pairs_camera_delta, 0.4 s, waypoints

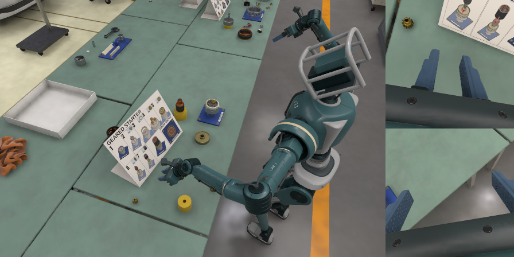R 496 -516 1436, -44 11 89, 76 -49 43, 110. L -137 213 1174, -63 30 71, 35 -71 61, 30. Base. Camera 1171, 0 -66 -75

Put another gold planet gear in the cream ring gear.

L: position x=-107 y=+108 z=+22 rotation rx=+1.0 ry=-8.2 rz=-7.8 | base forward=+0 left=+0 turn_left=+0.0
